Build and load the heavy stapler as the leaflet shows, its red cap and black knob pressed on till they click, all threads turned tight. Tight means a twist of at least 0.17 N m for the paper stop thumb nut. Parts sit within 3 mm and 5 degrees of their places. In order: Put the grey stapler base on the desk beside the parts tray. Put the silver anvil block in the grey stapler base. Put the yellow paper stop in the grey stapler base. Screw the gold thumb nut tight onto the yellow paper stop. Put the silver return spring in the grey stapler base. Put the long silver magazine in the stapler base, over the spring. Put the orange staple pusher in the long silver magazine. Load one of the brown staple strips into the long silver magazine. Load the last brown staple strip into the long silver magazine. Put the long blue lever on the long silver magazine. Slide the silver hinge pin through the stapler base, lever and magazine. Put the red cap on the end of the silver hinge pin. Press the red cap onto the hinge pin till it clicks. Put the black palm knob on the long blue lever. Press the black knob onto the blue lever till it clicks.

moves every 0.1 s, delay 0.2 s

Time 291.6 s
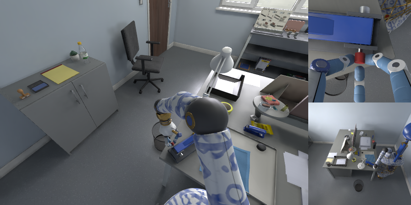C545 R522676345524593474404520482016t500483646i515509646m489507645e531565304 E531546

Rt500502499i497497499m501500500
R500500499i496497498
Ri497497498m501500500
Ri498498499m499500500
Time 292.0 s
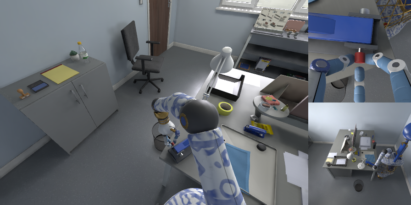C545 R522677345529590466405523480018t500482647i515509647m487508646e529570307 E531546

Ri499498499
hold
R500500500
R500501500499500499500t500503499i497496498m502499499
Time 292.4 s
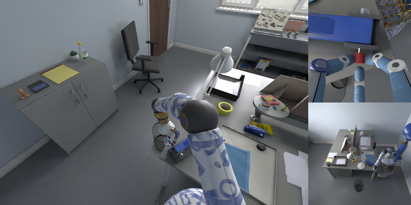C545 R522677345529590466405523480017t500483646i515509647m487507645e529570307 E531546

R500502500495500497500t500504499i495495498m503498499
R500503500492500495500t500505498i495495497m504498498
R500502500493500496500
R501501499496500497500t500504499i497496498m501500500
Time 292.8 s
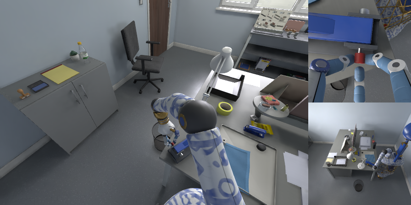C545 R522678345531588464405525480016t500483646i515509646m488507645e528572308 E531546

Rt500503499i498497499m499501501
Rt500502499i499497499m498501501
R500500500t500502499i500497499m497501501
hold
